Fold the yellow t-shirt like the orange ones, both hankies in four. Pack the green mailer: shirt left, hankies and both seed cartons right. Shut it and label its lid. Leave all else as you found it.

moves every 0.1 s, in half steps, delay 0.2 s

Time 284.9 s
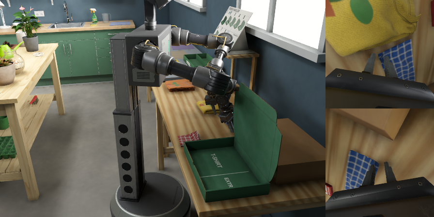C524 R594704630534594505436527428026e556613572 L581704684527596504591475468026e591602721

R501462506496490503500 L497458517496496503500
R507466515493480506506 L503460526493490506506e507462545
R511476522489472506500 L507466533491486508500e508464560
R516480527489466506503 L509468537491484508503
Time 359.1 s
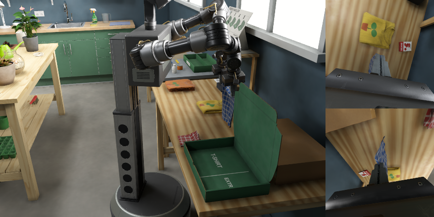C524 R591656638510596526402514485002e553564572 L583654684508593536598486515002e579553709

R506500501504500501500 L507500503
R510500500506500501500 L509500502504500501500e494496489
R512500500509498502500 L511500504506500501500e488492482
R515502501513498502500 L515498505508498500500e485492476
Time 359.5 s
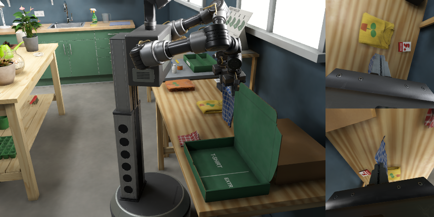C524 R592656638509596528402514486002e553565570 L585654685507593537598486515002e578552708

R516502501515498501500 L517498505508498500500e487494478
R516502501513498502500 L515500505508500500500e492500481
R516500501510498500500 L513500505506500501500e495504485
R510500500508498500500 L511500506504500501500
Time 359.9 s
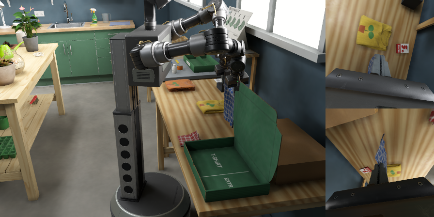C524 R595656638508593536402514486002e552567568 L587653685507591542598486515002e576551705

R506500501 L507500505504500501500
R504500501502500502500 L502500502
hold
hold
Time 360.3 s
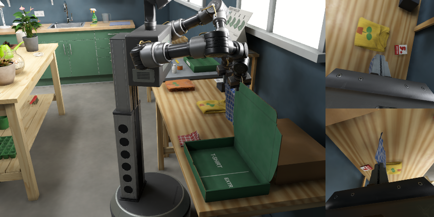C524 R597656638507591540402514485002e552570566 L589654686506589545598486514002e575552702

hold
hold
hold
hold
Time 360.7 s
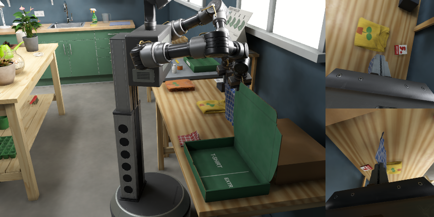C524 R597656638507591541402514485002e552570566 L589654686506589545598486514002e575552702

hold
hold
hold
hold
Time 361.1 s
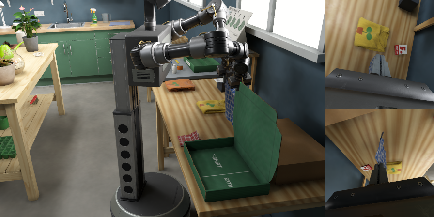C524 R597656638507591541402514485002e552570566 L589654686506589545598486514002e575552702

hold
R496500499498500498500 L496500501
R491502498494500499500 L492502500498500500500
R485506499489502498500 L487504498496500499500
R482508500485502497500 L481506498496500499500
R475510499481502498500 L475508499496500499500
